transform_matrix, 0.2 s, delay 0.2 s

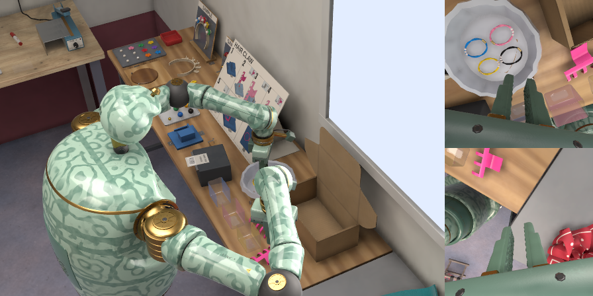R 350 -286 223, -1 0 -100, 62 -79 -1, 16. L 541 54 124, -1 0 -100, -71 -70 1, 16. Base. Camera -261 -1221 1479, 35 68 -64, 85 -51 -8
right matrix: 0.787 0.617 -0.006 0.350 0.617 -0.787 0.004 -0.286 -0.003 -0.007 -1.000 0.223; gripper: 0.016
left matrix: 0.701 -0.713 -0.015 0.541 -0.713 -0.701 0.001 0.054 -0.011 0.010 -1.000 0.124; gripper: 0.016
base: 0.000 0.000 0.000

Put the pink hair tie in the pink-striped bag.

right matrix: 0.787 0.617 -0.007 0.350 0.617 -0.787 0.005 -0.287 -0.003 -0.008 -1.000 0.223
left matrix: 0.372 -0.928 -0.005 0.606 -0.928 -0.372 0.004 0.067 -0.006 0.003 -1.000 0.086
